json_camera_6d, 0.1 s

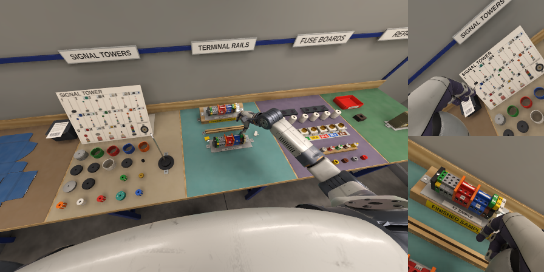R 202 -57 771, -21 52 83, -15 -85 50, 47, tips 15 4 123, 15 89 124, 6 43 74, -10 40 66, -21 39 59. L -549 -39 250, 0 58 81, 15 80 -58, 96, tips 15 12 123, 21 -106 124, 4 -106 125, -13 -107 122, -28 -104 102. Base. Head -9 54. Camera 702, 0 -58 -81
{"right": {"position": [0.202, -0.057, 0.771], "rotation": [-0.965, 0.021, -0.260, -0.154, -0.851, 0.502], "gripper": 0.047, "thumb": [0.015, 0.004, 0.123], "index": [0.015, 0.089, 0.124], "middle": [0.006, 0.043, 0.074], "ring": [-0.010, 0.040, 0.066], "little": [-0.021, 0.039, 0.059]}, "left": {"position": [-0.549, -0.039, 0.250], "rotation": [0.989, -0.120, 0.086, 0.147, 0.804, -0.576], "gripper": 0.096, "thumb": [0.015, 0.012, 0.123], "index": [0.021, -0.106, 0.124], "middle": [0.004, -0.106, 0.125], "ring": [-0.013, -0.107, 0.122], "little": [-0.028, -0.104, 0.102]}, "base": [0.000, 0.000, 0.000], "head": [-0.149, 0.950]}

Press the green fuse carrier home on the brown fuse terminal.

{"right": {"position": [0.203, -0.049, 0.781], "rotation": [-0.967, 0.026, -0.253, -0.154, -0.851, 0.503], "gripper": 0.047, "thumb": [0.014, 0.004, 0.123], "index": [0.015, 0.089, 0.124], "middle": [0.006, 0.043, 0.074], "ring": [-0.010, 0.040, 0.065], "little": [-0.021, 0.040, 0.059]}, "left": {"position": [-0.549, -0.039, 0.250], "rotation": [0.989, -0.120, 0.086, 0.147, 0.804, -0.575], "gripper": 0.096, "thumb": [0.015, 0.012, 0.123], "index": [0.021, -0.106, 0.124], "middle": [0.004, -0.106, 0.125], "ring": [-0.013, -0.107, 0.122], "little": [-0.028, -0.104, 0.102]}, "base": [0.000, 0.000, 0.000], "head": [-0.146, 0.950]}
